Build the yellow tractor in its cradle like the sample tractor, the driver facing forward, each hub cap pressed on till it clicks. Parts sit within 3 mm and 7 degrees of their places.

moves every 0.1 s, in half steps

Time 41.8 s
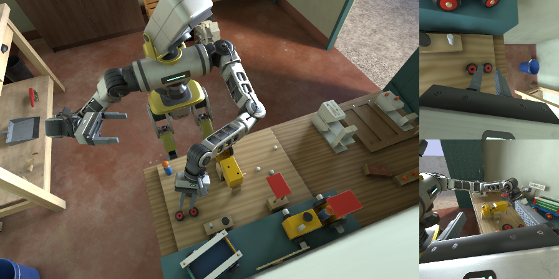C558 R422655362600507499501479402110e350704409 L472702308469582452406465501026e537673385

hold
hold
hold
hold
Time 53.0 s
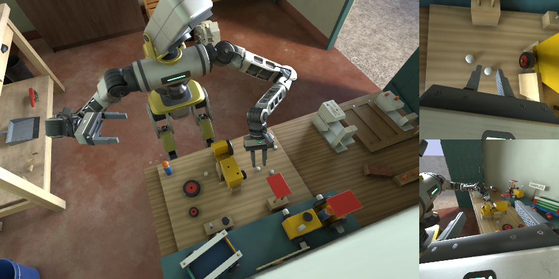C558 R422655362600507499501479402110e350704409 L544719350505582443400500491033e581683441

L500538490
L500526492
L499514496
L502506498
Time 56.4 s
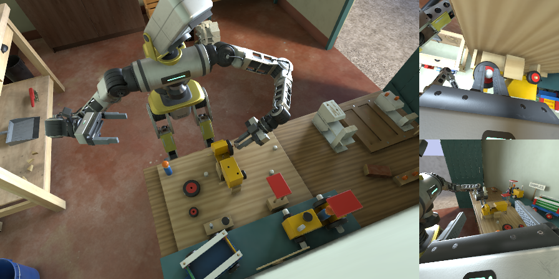C558 R422655362600507499501479402110e350704409 L522712373422557474532500405018e581685457

hold
hold
L498498500
L496498499
L493498497
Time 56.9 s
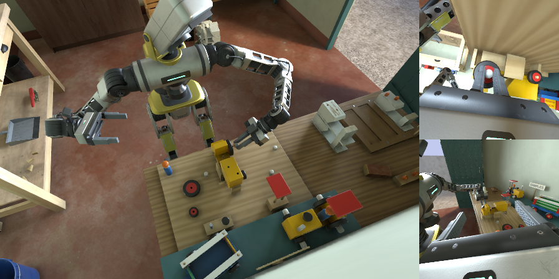C558 R422655362600507499501479402110e350704409 L521712372422557474532500405018e581685457

L493500497
L491500498
L491500498
L491502498
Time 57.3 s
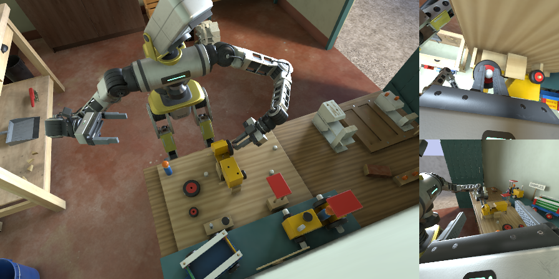C558 R422655362600507499501479402110e350704409 L520712372422557474532500405018e581686456

L489500496
L489500496
L491500496
L493500497
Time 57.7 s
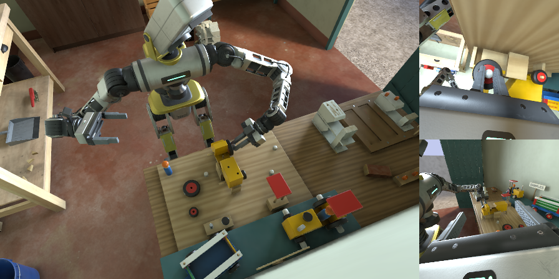C558 R422655362600507499501479402110e350704409 L518712371422557474532500405018e580687455

hold
hold
L500500500
hold
hold
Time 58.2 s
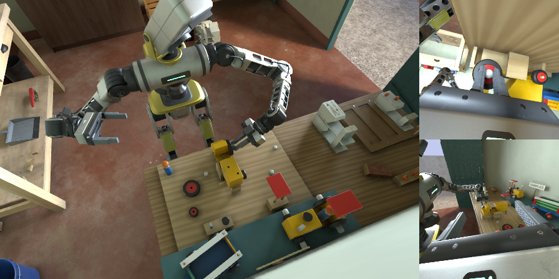C558 R422655362600507499501479402110e350704409 L518712371422557474532500405018e580687455

hold
hold
hold
L495500497
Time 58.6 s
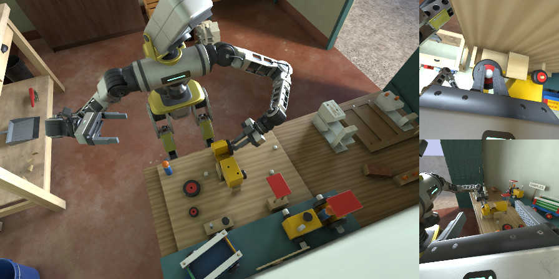C558 R422655362600507499501479402110e350704409 L518712371422557474532500405018e580687455

L491500496
L489500496
L487500494
L482500493
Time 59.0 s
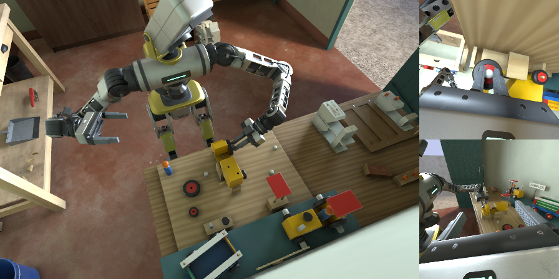C558 R422655362600507499501479402110e350704409 L518712371423558474532500405018e580687454

L482500493
hold
L487500494
hold
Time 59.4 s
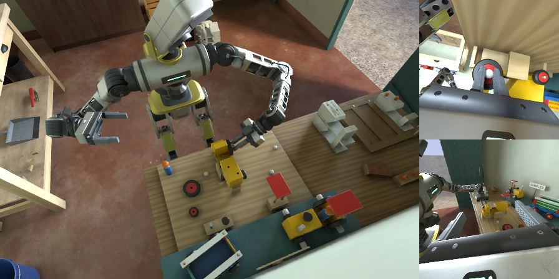C558 R422655362600507499501479402110e350704409 L517712371423558474532500405018e580688454

hold
L491500496
L493500497
L495500497
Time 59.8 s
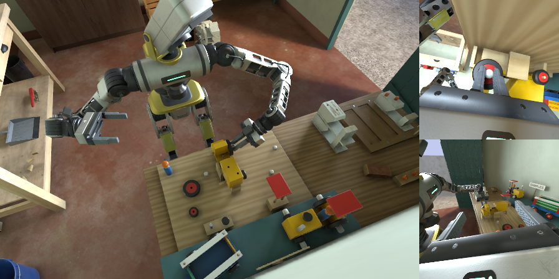C558 R422655362600507499501479402110e350704409 L517712371423558474532500405018e580687454

L498500498500500502510
L498500498500500502507
hold
hold
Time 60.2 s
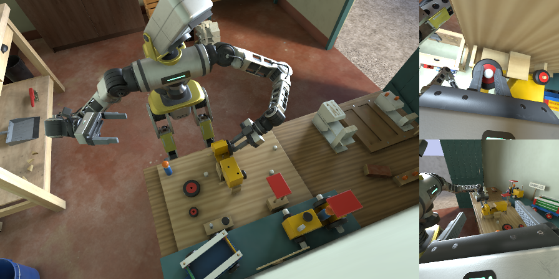C558 R422655362600507499501479402110e350704409 L517712371422557474532501405025e580688454

L502500500
L509498502
L518498507498502498500
L531498513492506491500
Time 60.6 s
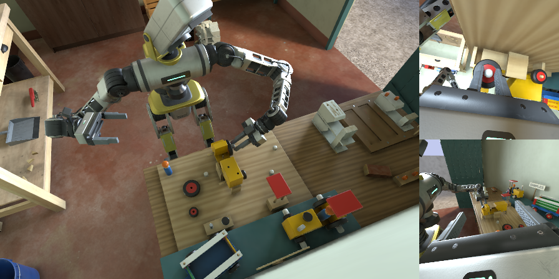C558 R422655362600507499501479402110e350704409 L520712372422558474531499405025e581687455

L540496517485514485500
L540498519473524475500
L537502515463532464503
L530508511457538457500
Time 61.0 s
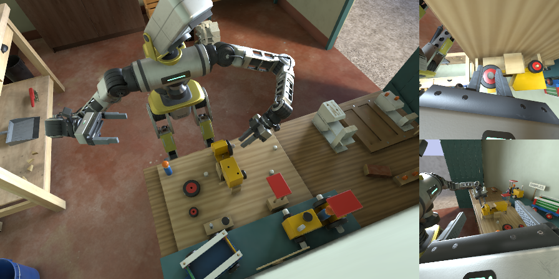C558 R422655362600507499501479402110e350704409 L528712375431568474509472404028e582681459

L527510505456540451500
L531510502456540449500
L536508497457540447503
L544506496461538442500
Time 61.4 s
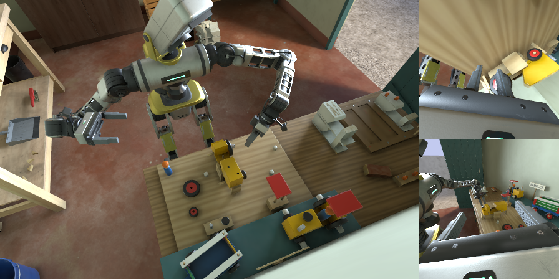C558 R422655362600507499501479402110e350704409 L535714375452582467464448422031e584677461

L550502495464536440500
L556498496468534437500
L565494498471532434500
L574492502479528431500
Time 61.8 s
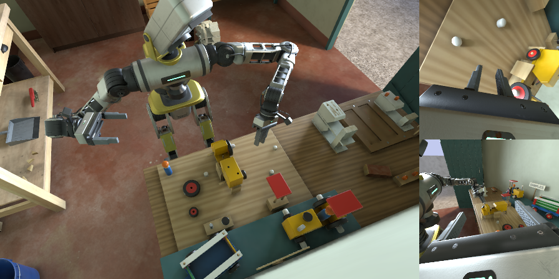C558 R422655362600507499501479402110e350704409 L549713375485588455424461449031e585670465

L579494508485522430503
L575498510488516437500
L563506511495512450500
L544512506498506466500
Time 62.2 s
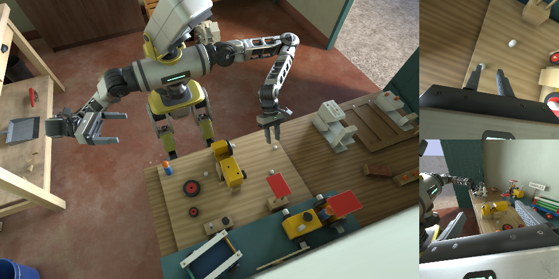C558 R422655362600507499501479402110e350704409 L564713377517584449408495461034e585662470

L527512501499502482500
L510508500500502492500
hold
hold
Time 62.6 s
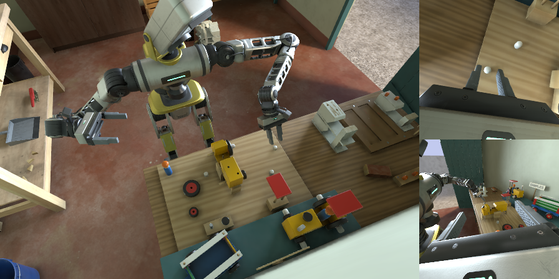C558 R422655362600507499501479402110e350704409 L566715377522583448408500462034e585662470

L500500500
L500502500
L502510498
L503520495
L504534491498498500500
